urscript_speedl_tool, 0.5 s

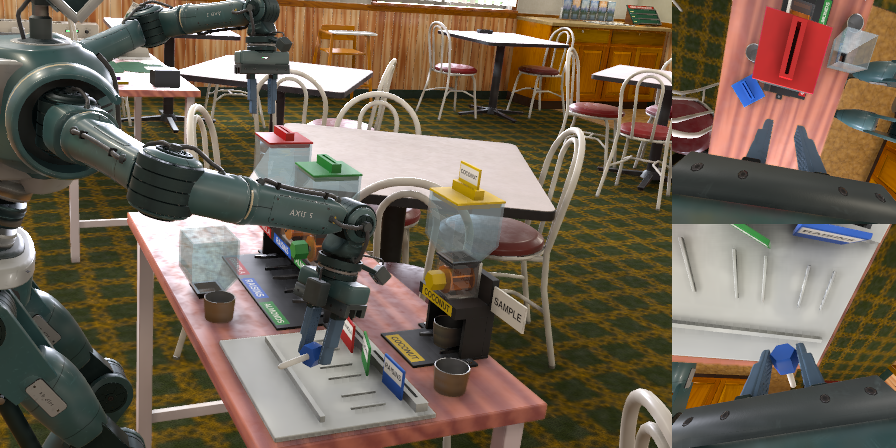R 16 585 1140, -18 97 -19, 71 -1 -71, 34. L -133 340 1784, 8 98 -16, -91 0 -42, 31. Base. Camera 667, 3 31 95, 100 -8 0

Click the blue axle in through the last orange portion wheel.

speedl(in_tool([0.013, -0.106, -0.042, -0.19, 0.01, -0.68]), a=5) # right
rq_move(232) # right
speedl(in_tool([-0.098, 0.009, 0.061, 0.01, 0.14, -0.02]), a=5) # left
rq_move(183) # left
set_base([0.000, 0.000, 0.000])
